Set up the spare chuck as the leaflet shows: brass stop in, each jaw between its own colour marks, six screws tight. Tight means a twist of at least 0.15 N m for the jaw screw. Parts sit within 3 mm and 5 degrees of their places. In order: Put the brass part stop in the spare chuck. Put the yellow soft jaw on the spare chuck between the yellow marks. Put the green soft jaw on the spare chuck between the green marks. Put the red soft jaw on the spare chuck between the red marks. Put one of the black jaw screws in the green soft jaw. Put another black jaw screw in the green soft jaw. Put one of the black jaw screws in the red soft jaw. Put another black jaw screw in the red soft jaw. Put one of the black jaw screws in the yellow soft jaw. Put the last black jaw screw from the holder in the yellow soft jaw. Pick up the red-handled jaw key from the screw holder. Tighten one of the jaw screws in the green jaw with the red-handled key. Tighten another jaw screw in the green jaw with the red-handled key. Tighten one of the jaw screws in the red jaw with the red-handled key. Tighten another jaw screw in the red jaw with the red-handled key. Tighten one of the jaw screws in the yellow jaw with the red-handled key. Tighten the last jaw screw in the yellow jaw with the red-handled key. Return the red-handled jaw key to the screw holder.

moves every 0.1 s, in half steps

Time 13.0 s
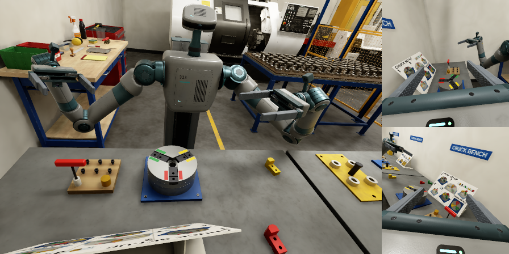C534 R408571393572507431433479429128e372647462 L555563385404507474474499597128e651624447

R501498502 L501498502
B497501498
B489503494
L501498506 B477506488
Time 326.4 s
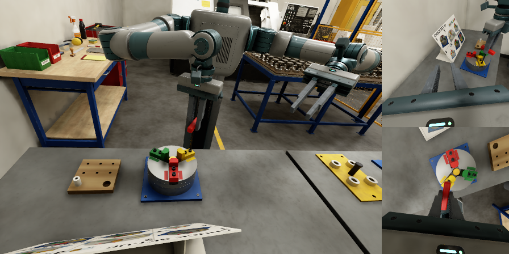C534 R511589383500600500412500548017e439536425 L583555364437554445435500576032e689529457

R497498503500588500500
hold
hold
hold
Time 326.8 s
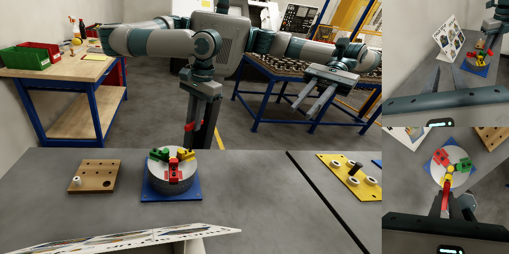C534 R512589383500600500429500570017e438533425 L583555364437554445435500576032e689530457

hold
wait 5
R495500504500490500500
R495496503500478500500
R492476502500476500500
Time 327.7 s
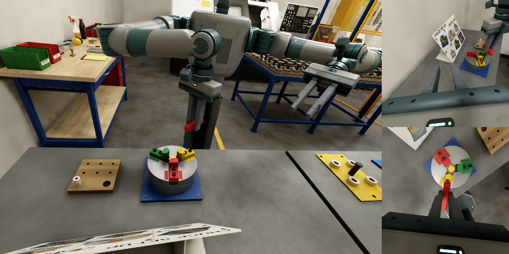C534 R511589383501600500424501565017e438533426 L583555364437554445435500576032e689530457

R485452496501480502500
R456440476499472503500
R427444456500454500500
R400462440500432500500
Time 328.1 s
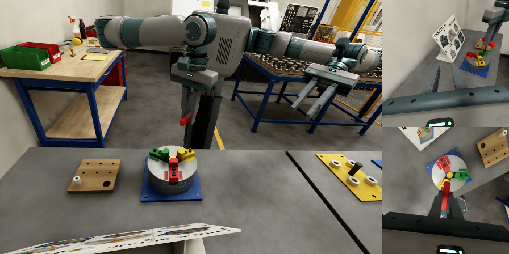C534 R503580378500600500412500548017e436528426 L583555364437554445435500576032e689530457

R385476432500416500500
R380490430498404501500
R379498433498400501500
R377504438498400501500
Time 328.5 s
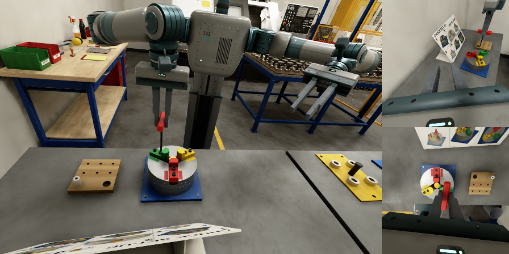C534 R483578366500600501400500494017e429526429 L582555364437554445435501576032e689530457

R373508444498400501500
R368514453498400501500
R365518461498400501500
R365524470498400501500
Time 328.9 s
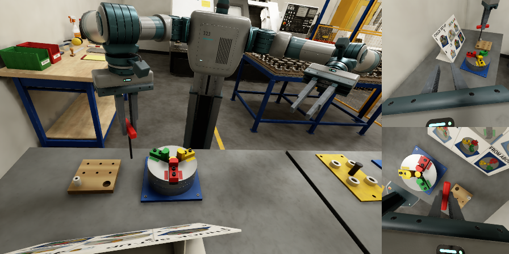C534 R461581357500600501420500439017e424526432 L583555364437554445435500576032e690530457

R364528477498400501500
R365532485498398501500
R366536491498400501500
R370542494500402500500
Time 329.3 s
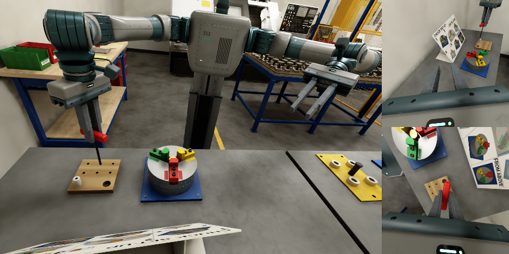C534 R438587354500600500468500405017e418528436 L582555364437554445435501576032e690530457

R377548495500410500500
R397554497498428501500
R421554497498452501500
R452550500499474503500
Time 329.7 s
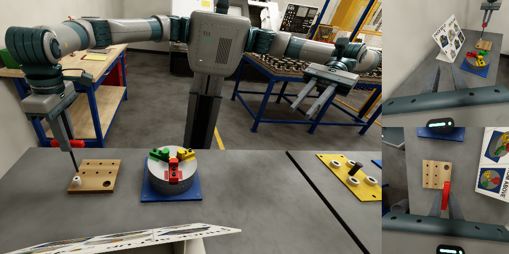C534 R421596353501600500508500400017e415532438 L582555364437554445435501576032e690530457

R475542503
R493526503498496501500
hold
hold
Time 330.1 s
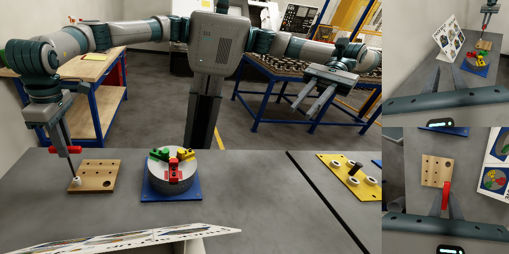C534 R419601353500600500511500401017e414535439 L582555364437554445435501576032e690530457

hold
R499498503
hold
R501500502 Le499490498
R502504504
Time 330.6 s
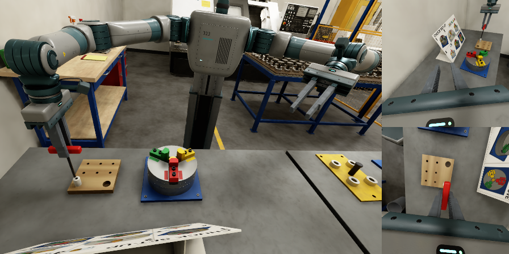C534 R419601353500600500511500401017e415535439 L582555364437554445435500576032e690529457

R503512505
R503520505
R502528504
R499536503
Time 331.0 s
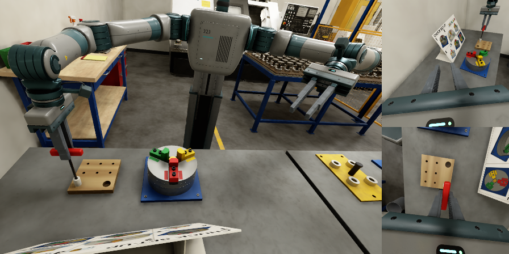C534 R419604353500600500511499401017e415535439 L582555364437554445435501576032e690528457

R499544503
R499546503500500500500
R502540504
R502530504
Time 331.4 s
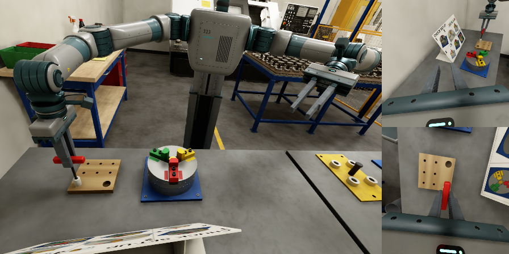C534 R419612353500600500511500401017e416539439 L582555364437554445435501576032e690528457

R501516502
R499506503
hold
hold
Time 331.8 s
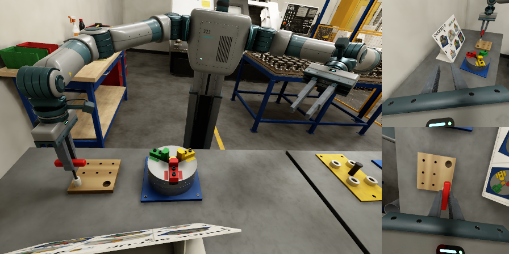C534 R419615353500600500511500401017e416540438 L582555364437554445435501576032e690528457

hold
hold
R502500504
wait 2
R502500504
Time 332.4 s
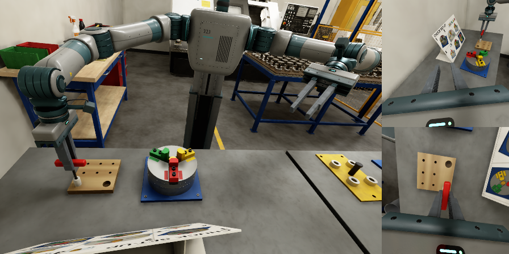C534 R419615353500600500511500401017e416540439 L582555364437554445435501576032e690528457

hold
hold
R502500504502500499540
R502500504502500499540
R502500504500500500539
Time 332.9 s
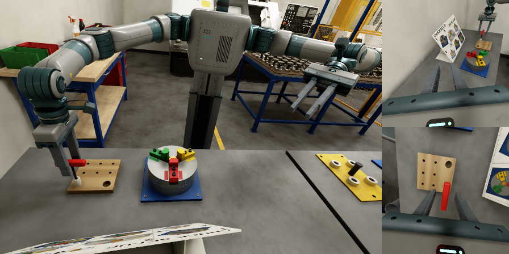C534 R419615353500600501511500401057e417541438 L582555364437554445435500576032e690528457

hold
hold
hold
R499498503
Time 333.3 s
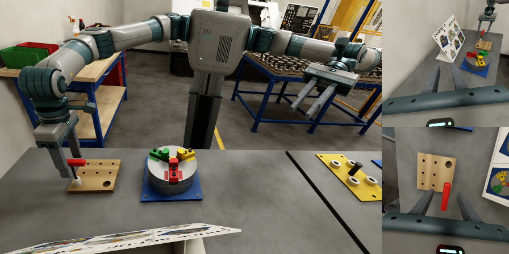C534 R419615353500600500511500401070e416541438 L582555364437554445435501576032e690528457

R499498503
hold
hold
R500476504
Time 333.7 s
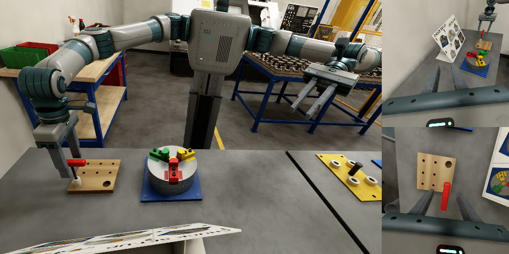C534 R419615353500600500511500401070e416541438 L582555364437554445435501576032e690528457

R500452504
R503428507496504495500
R509420511491512491500
R515426519485522481500
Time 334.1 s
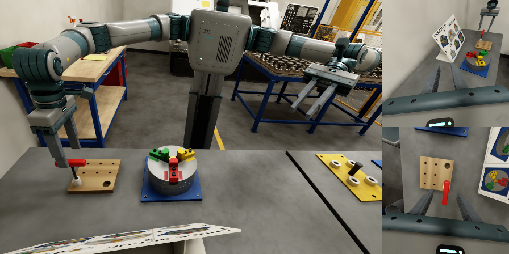C534 R420604354503600497507497400070e413536441 L582555364437554445435500576032e690528457

R525436526479532472500
R530444532475538465500
R534450535474540462500
R535452539476540458500
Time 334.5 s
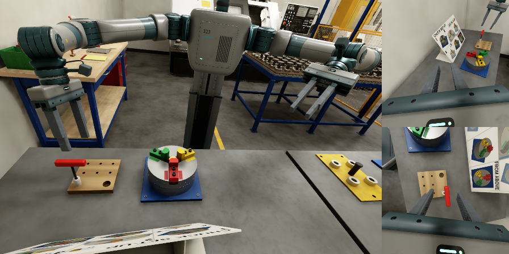C534 R425594359519596480483483403070e398536454 L582555364437554445435501576032e690528457

R538454540477538455500
R539454542481538454500
R539456542480536452500
R540456543484534450500
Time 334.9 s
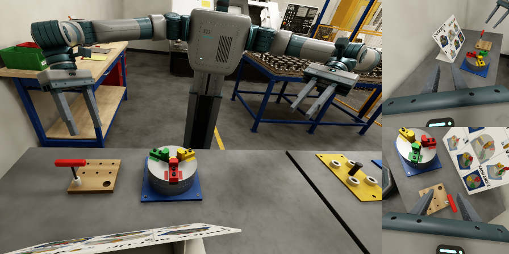C534 R432587365536585462457479412070e387539470 L582555364437554445435500576032e690528457

R538458544486532449500
R538456544487532447500
R538456544487530447500
R538456544489528448500
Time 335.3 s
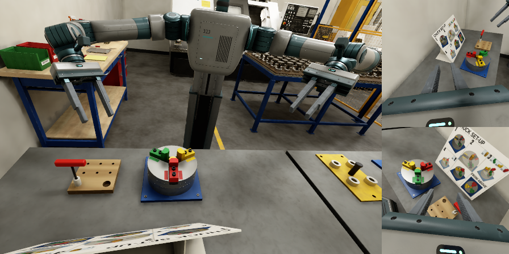C534 R438580372551568448436489424070e379542487 L582555364437554445435501576032e690528457

R536456545491522451500
R529462539494516463500
R522472534495508476500
R514482520
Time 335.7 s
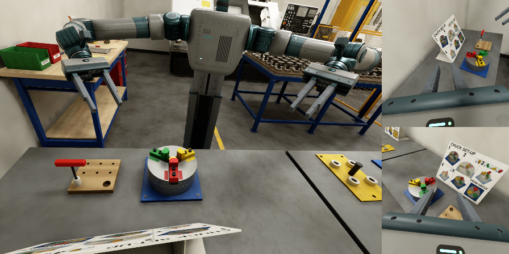C534 R443574379558555440428500430070e375542499 L582555365437554445435501576032e689528457

hold
hold
R502498504500500500500
hold
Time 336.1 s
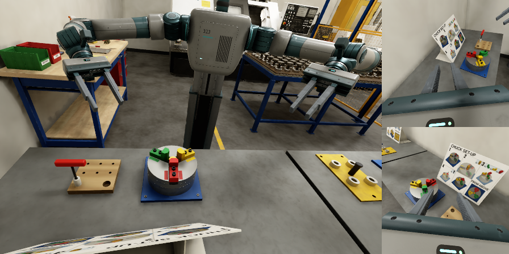C534 R444573379559554440428501430070e375542500 L582555364437554445435501576032e689528457

hold
hold
hold
hold
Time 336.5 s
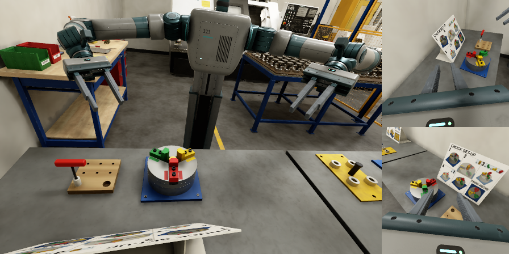C534 R444573379559554440428501430070e375542500 L582555364437554445435501576032e689528457

hold
hold
hold
hold
